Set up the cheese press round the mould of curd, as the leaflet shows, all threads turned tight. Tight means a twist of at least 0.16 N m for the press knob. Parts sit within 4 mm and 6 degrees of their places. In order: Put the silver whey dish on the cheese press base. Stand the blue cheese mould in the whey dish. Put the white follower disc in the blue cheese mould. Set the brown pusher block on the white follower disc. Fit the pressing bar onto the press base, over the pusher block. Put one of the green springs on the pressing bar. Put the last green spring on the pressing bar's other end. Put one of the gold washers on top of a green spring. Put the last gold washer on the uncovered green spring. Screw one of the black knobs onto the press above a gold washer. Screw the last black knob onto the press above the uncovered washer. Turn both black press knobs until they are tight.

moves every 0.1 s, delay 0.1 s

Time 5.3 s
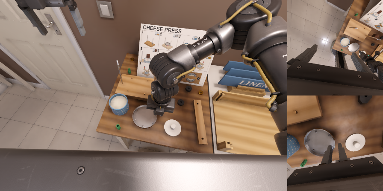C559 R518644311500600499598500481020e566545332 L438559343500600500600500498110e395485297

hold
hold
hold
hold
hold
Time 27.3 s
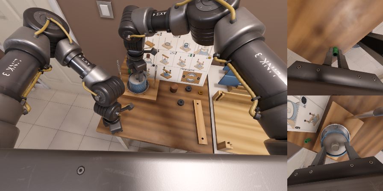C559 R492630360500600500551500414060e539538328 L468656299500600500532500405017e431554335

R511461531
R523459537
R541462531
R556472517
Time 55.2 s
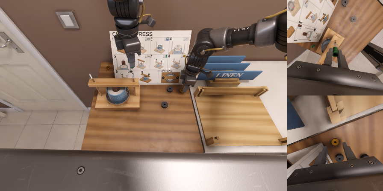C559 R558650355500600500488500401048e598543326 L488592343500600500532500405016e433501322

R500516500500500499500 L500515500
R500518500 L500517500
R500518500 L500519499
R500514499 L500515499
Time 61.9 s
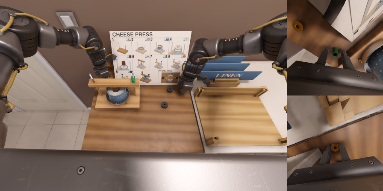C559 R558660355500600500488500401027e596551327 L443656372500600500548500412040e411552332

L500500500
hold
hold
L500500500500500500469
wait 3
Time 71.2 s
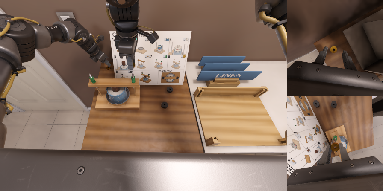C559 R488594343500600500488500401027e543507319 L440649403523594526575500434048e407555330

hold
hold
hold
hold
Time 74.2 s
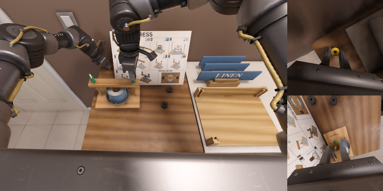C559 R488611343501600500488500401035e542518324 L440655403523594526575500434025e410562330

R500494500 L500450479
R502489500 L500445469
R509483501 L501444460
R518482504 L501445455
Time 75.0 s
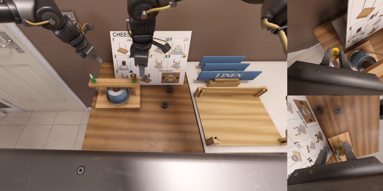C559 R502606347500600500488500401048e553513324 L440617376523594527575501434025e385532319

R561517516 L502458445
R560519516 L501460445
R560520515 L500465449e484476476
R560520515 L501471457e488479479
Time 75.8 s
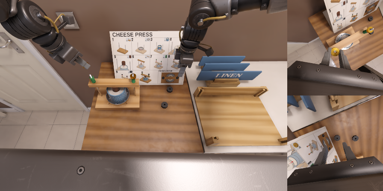C559 R548620359500600500488500401048e588521325 L441593343523594526575500434025e370516301

R533513509e524515496
R523509506
R513505503
hold
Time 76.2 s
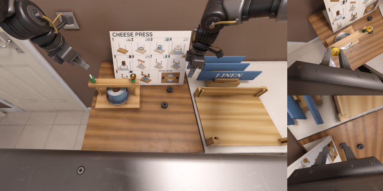C559 R560625362500600500488500401048e598526323 L441593343523594526575500434025e370515301

hold
R499499500
hold
hold
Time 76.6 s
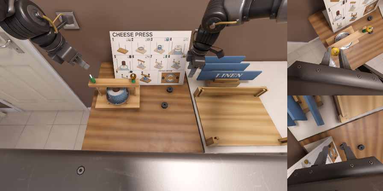C559 R560625362501600500488500401048e598527323 L441593343523594526575500434025e370515301

hold
L501504499
L501509499
L500515499
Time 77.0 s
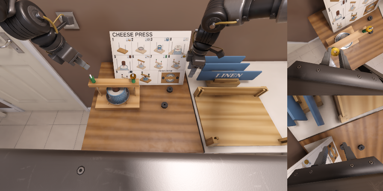C559 R560625362500600500488500401048e598527323 L441594343523594526575500434025e370516301

L500518500
L500520500
L500521500
L500518500
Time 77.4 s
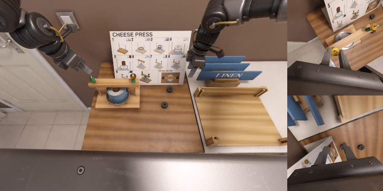C559 R560625362501600500488500401048e598526323 L441601343523594526575500434025e370520303

L500513499
L500507499
L500505499
hold
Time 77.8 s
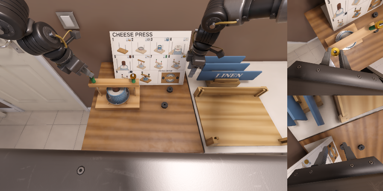C559 R560625362501600500488500401048e598526323 L441606343523594526575500434025e370523304

hold
hold
L500502500
L500505500
L500507500
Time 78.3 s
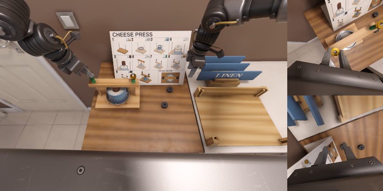C559 R560625362501600500488500401048e598526323 L441606343523594526575500434025e370524305

L500508500
L500508500e501501502
L500507499
hold
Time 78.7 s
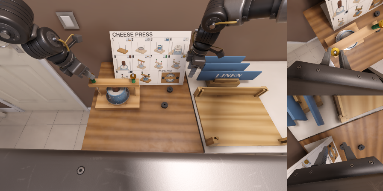C559 R560625362501600500488500401048e598527323 L441610343523594526575500434025e370526305

hold
L500500500
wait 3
L500500500500500500529
hold
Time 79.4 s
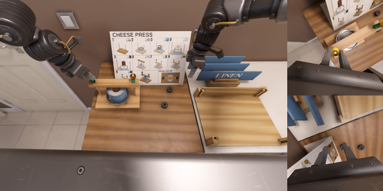C559 R560625362501600500488500401048e598527323 L441611343523594526575500434025e370526306

hold
hold
hold
hold
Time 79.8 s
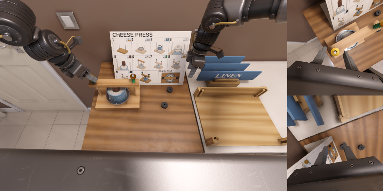C559 R560625362501600500488500401048e598527323 L441611343523594526575500434054e370526306

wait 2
L500496499
L500490499
L503481498
L508474495500501500500
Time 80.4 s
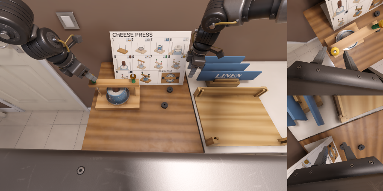C559 R560625362501600500488500401048e598527323 L441608343523594526575500434054e370525305

L520476487498502502500
L535486477494503505500
R501500500 L549501470491504508500e560475536
L556513468491504509500e574482541
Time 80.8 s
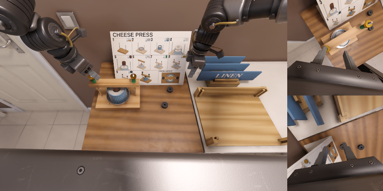C559 R561625362501600500488500401048e599527324 L450601337520596521573500432054e377518308

L558522470491503508500e581492540
L558527472492503507500
L557531475493503507500
L557534478493504507500
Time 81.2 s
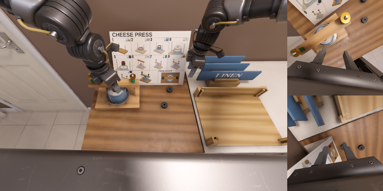C559 R560625362500600500488500401048e598527323 L472610325510599510570500429054e406513323

L558535483494504506500
L559536487494503506500e578528511
L559537492496503504500e574529504
L559537498498503502500
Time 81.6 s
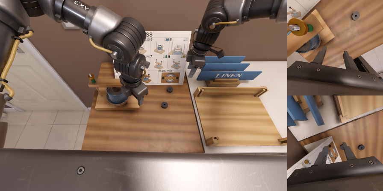C559 R560625362501600500488500401048e598526323 L494623319501600501567500426054e438522331

L558537506500504500500
L557538513
L552535519500503499500
L544529522500503499500e537535490
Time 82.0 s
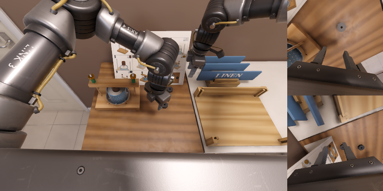C559 R560625362501600500488500401048e598527323 L516638322500600499564500423054e462535330

L534522523e528527491
L523516520e520520492
L513510515501501500500
L505505508501501500500
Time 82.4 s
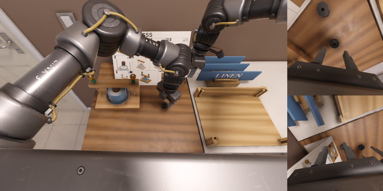C559 R560625362500600500488500401048e598526323 L529645329500600499562499422054e475545326

hold
hold
hold
hold
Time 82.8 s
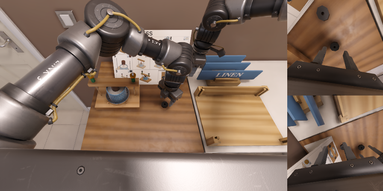C559 R560624362500600500488500401048e598526323 L530645330500600500562500421054e476546325

L500499500
hold
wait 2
L499505500
L499511500e499514502
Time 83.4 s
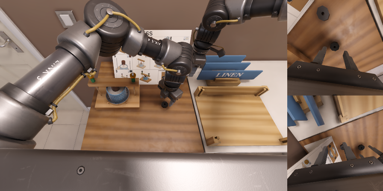C559 R560624362500600500488500401048e598526323 L530645330500600500562500421054e476545326

L499517500500499500500e498522501
L499520500
L499522500
L500521499
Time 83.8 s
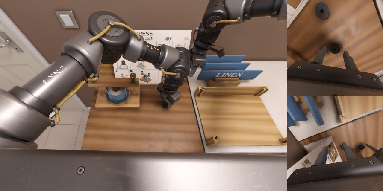C559 R560624362500600500488500401048e598526323 L529652331500600500562500422054e476552326

L500516500
L500511500
hold
hold
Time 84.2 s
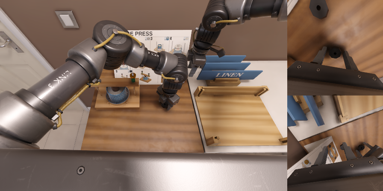C559 R560624362500600500488500401048e598526323 L529657331500600500562500422054e477557325

hold
L500500499500500500471
hold
hold
hold
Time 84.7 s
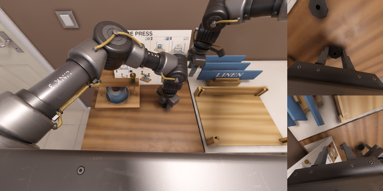C559 R560624362500600500488500401048e598526323 L529658330500600500562500422035e477557325

hold
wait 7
R500500500500500500506 L500491500
L499482500500499499500
L498469501500498499500
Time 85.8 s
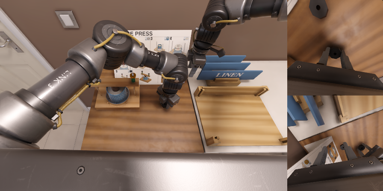C559 R560624362500600500488500401054e598526323 L529656330500600500562500422034e477557325

R499500499500499500500 L496460501500496500500
R495504498500494500500 L493448501500495500500e487461505
R490509497500486500500 L488440501500494501500
R483517495500477500500 L481435502500493501500
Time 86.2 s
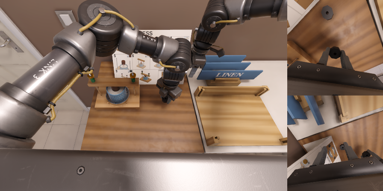C559 R559624362500600500496500400054e597525323 L527635331501600501567500426034e471541328

R476522494500469500500 L474436503499492500500e470454505
R469531492500460500500e479521513 L466441505499491500500e463449503
R465535492500454500500 L459446506499490500500e458452501
R467535491500455500500 L453452506500490501500e453456498
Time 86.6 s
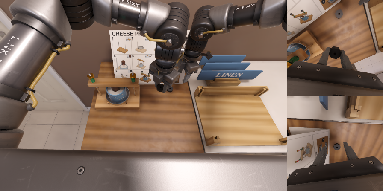C559 R550634360500600500536500407054e592530326 L517616332501600500574500433034e461529329

R473527493500461500500 L449456507500489500500e449457494
R481518494500470500500 L444462507499489500500e445463492
R487512496500478501500 L441466507499489500500e441472492
R493505498501488501500 L438472507499489501500e440482492
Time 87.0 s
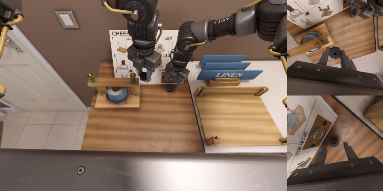C559 R540645357501600500577499437054e581537330 L495598335501600500584499445034e436510327

L437477509500488501500e442480486
L436483509499488501500e444479481
R501500500 L434486509500487500500e443484479
L433490508500487500500e442494480
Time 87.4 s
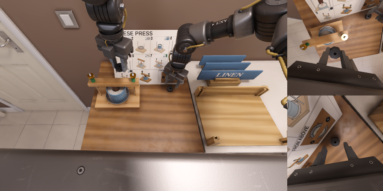C559 R539645357500600500580500440054e581537330 L474591338500600500590500457034e419504322

L434494509500488500500e446501481
L441498508499489501500
L451500507500490501500
L464501505500492501500e475499486
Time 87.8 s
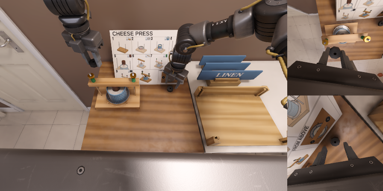C559 R540645357500600501580500440054e581537330 L450589341501600499596499472034e399503315

L474501504500494500500e485494487
L486500502e494493491
hold
L499500500
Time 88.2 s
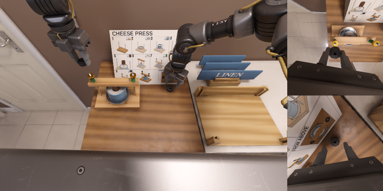C559 R540645357500600501580500440054e581537330 L440590343501600499598499479034e391502310

hold
hold
hold
hold
R500504500500507500493 L501505500
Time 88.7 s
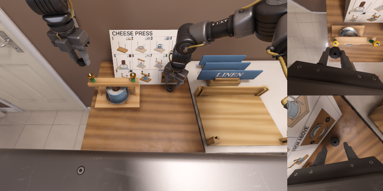C559 R540645357500600501580500440054e581537330 L440590343500600499598499479034e391502310

R500508500499515500500 L501511500
R500513500499524500500 L501518500500500501500
R500516500499528500500 L501521500501500501500
R500520500500526499500 L501524500
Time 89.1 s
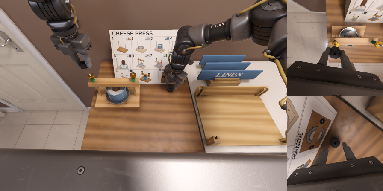C559 R540648357500600500565500424047e581540330 L441594343500600499598500479034e391504311

R500521500500520500500 L500524500
R500519500500511500500 L500520500
R501514499500505500500 L500514500
R500508499 L500509499
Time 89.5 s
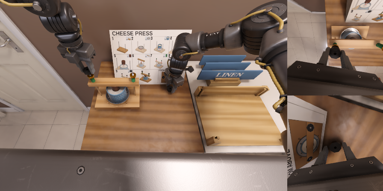C559 R540656357500600499545499411047e581548331 L441603343500600500598500479034e391510314

L500505499
R500500500
hold
hold
R500500500500500500478
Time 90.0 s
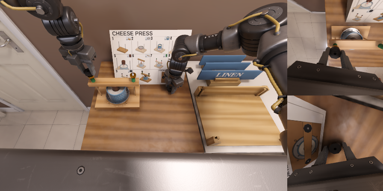C559 R540657357500600499545499411047e580550331 L441604343499600500598501479034e391511315

hold
hold
hold
hold
hold
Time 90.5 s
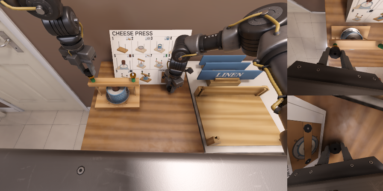C559 R540657357500600499545499411034e580550331 L441604343499600500598501479034e391511315

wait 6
R500491500500499500500
R500482500500498500500
R497469499500495500500
R493461498500491500500
R483451496500486500500
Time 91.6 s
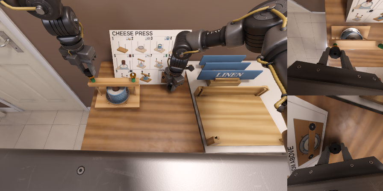C559 R539651357500600499547499412034e581545331 L441604343499600500598501479034e391511315

R475445494500483500500
R467444491499482500500
R463445490499482500500
R459449489499483500500
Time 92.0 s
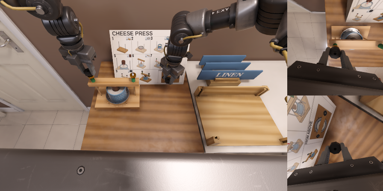C559 R531631355500600500564500423034e577530329 L441604343499600500598501479034e391511315

R457451488500483500500
R455453488500483500500
R454454488500482499500
R452456487499482499500
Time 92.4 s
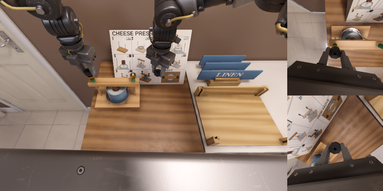C559 R515612350500600500580499440034e565517326 L441604343499600500598501479034e391511315

R451457487499482500500
R456463488499484500500
R463469490500485501500
R473478492500488500500
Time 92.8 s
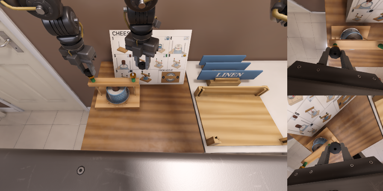C559 R497596346501600499592498460034e550506320 L441604343499600500598501479034e392511315

R480484495500490500500
R489491498500494500500
hold
R500500500
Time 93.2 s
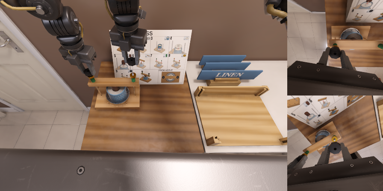C559 R488589343502600499596498473034e542502316 L441604343499600500598501479034e392511315

hold
hold
hold
hold
R501506499
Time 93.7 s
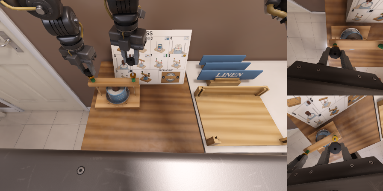C559 R488589343501600499596498473034e542502316 L441604343499600500598501479034e391511315

R501512499
R501518499500500501500
R500520500
R501523500
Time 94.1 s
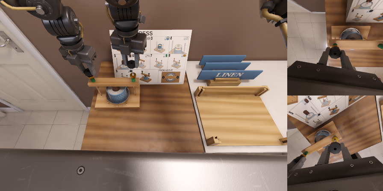C559 R488594343501600499596499473034e542504317 L441604343499600500598501479034e391511315

R500525500
R500521500501499500500
R500515500
R501509500
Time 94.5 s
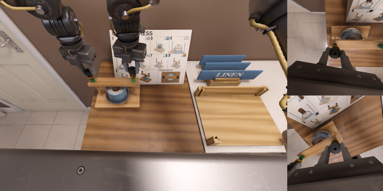C559 R488603343501600500597499474034e542510320 L441604343499600500598501479034e391511315

R501506499
hold
hold
R500502500500524500500 L501502500500524500500e502496500
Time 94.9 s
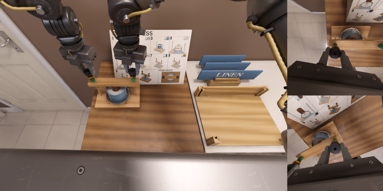C559 R488604343501600500597499474034e542511321 L441604343499600500598501479034e391511315

R500502500500549500500 L501502499500549500500
R500502500500565500500 L501502499500565500500
R500502500500567500500 L500501499499567500500e503494498
R500502500500566501500e505508504 L500501499499567500500
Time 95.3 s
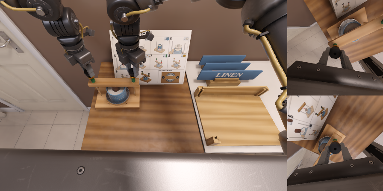C559 R488605343501600500565499424034e543515323 L441605343499600501568501427034e392510315

R500502500500567501500 L500501499500567500500
R500502500500566500500e502500501 L500501500500566500500e500501500
R500502500500567500500e503501501 L500501500499566501500
R500502500500567500500e502499500 L500501500500567501500
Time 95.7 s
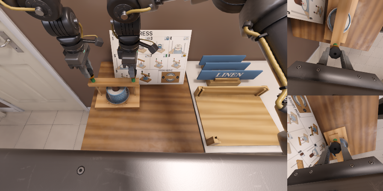C559 R488604343500600499484499401034e544517324 L441605343500600501489501401034e393508315

R500502500500567501500e503500501 L499501500500567501500e501500500
R500501500500567501500e502501501 L500501500500567501500
R500501500500567500500e502502501 L500501500500567501500e499504501
R500501500500567501500e503504502 L500501501500567501500
